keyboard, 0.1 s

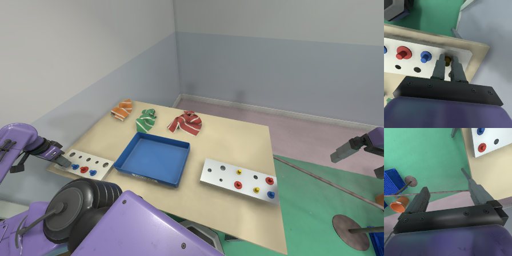R 486 351 170, 0 100 0, -88 0 47, 94. L -592 551 276, 0 100 0, -96 0 27, 18. Base. Head 28 48. Camera 1390, 0 74 67, 100 0 0

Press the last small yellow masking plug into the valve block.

L> x18
